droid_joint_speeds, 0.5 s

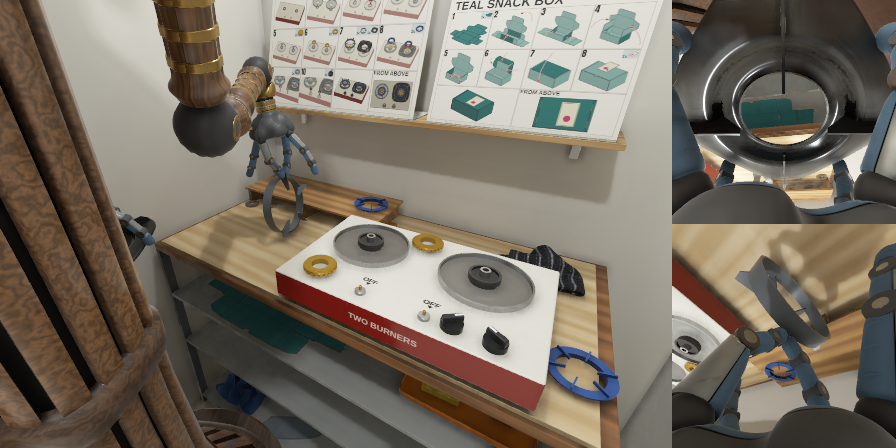R joints -40 12 33 94 -17 -108 20, 583 -188 1020, -7 -18 -98, 95 -31 -1, 0, tips 0 -7 178, 129 0 171, 0 9 178, -115 0 177. L joints -5 -47 -6 127 1 -71 -72, 220 166 944, 14 -10 -98, -17 98 -12, 195, tips 0 126 167, 127 0 167, 0 -127 167, -127 0 167. Torso joints 694. Base. Camera -374 -473 1362, 88 11 -47, 12 -99 -1

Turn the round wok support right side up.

[0.00, 0.00, -0.02, -0.02, -0.08, -0.01, 0.00, 1.00, 0.000, 0.000, 0.000, 0.000, 0.000, 0.000, 0.000, 0.000, 0.000, 0.000, 0.000, 0.000, 0.00, 0.00, 0.00, 0.00, 0.00, 0.00, 0.00, 0.00, 0.000, 0.000, 0.000, 0.000, 0.000, 0.000, 0.000, 0.000, 0.000, 0.000, 0.000, 0.000, 0.000, 0.000, 0.000, 0.000]
